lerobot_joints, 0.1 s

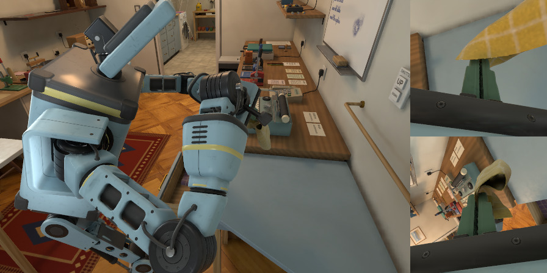R joints 99 48 -37 121 78 -83 112, 521 -170 1141, 57 52 -63, -47 -42 -78, 2. L joints 102 26 -73 113 34 -64 33, 584 -20 1015, 72 -49 -50, -67 -67 -32, 2. Torso joints 394. Base. Camera 312 -733 1459, 10 83 -55, 99 -14 -4
{"right_j1.pos": 99.0, "right_j2.pos": 48.5, "right_j3.pos": -36.9, "right_j4.pos": 121.1, "right_j5.pos": 78.4, "right_j6.pos": -82.5, "right_j7.pos": 111.7, "right_grip.pos": 2, "left_j1.pos": 101.9, "left_j2.pos": 26.4, "left_j3.pos": -73.2, "left_j4.pos": 112.6, "left_j5.pos": 33.8, "left_j6.pos": -64.1, "left_j7.pos": 32.5, "left_grip.pos": 2, "t1.pos": 394.4, "forward.pos": 0.0, "left.pos": 0.0, "turn_left.pos": 0.0}

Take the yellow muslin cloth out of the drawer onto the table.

{"right_j1.pos": 95.8, "right_j2.pos": 51.1, "right_j3.pos": -35.2, "right_j4.pos": 122.5, "right_j5.pos": 79.8, "right_j6.pos": -80.0, "right_j7.pos": 109.2, "right_grip.pos": 2, "left_j1.pos": 106.7, "left_j2.pos": 26.1, "left_j3.pos": -75.1, "left_j4.pos": 110.8, "left_j5.pos": 40.5, "left_j6.pos": -64.8, "left_j7.pos": 25.9, "left_grip.pos": 0, "t1.pos": 394.9, "forward.pos": 0.0, "left.pos": 0.0, "turn_left.pos": 0.0}
